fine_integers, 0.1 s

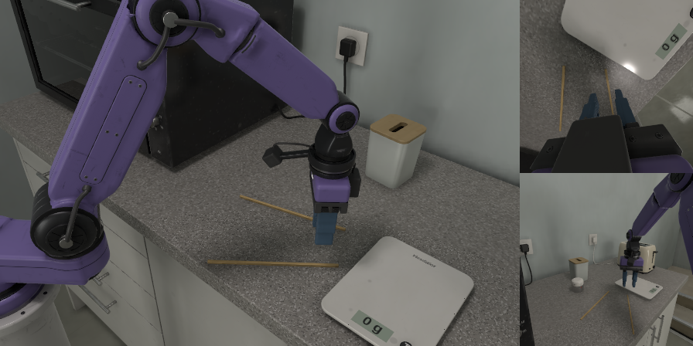R 406 -290 85, 0 0 -100, -76 -66 0, 32. Camera -85 -583 596, 61 54 -58, 66 -75 1
40590,-29001,8534,-28545,13033,51,3223

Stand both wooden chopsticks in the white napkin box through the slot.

40549,-29560,6834,-28405,13424,-57,3223
